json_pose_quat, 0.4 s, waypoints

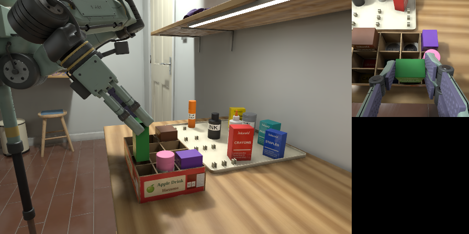R 541 -374 955, 64 5 -77, 8 -100 0, 43. Base. Camera 495 -831 1082, 26 93 -26, 96 -27 2
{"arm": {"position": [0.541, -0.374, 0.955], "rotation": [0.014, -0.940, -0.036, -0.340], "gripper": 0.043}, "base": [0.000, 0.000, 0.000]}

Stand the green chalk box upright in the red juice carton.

{"arm": {"position": [0.540, -0.374, 0.930], "rotation": [0.016, -0.938, -0.035, -0.344], "gripper": 0.033}}
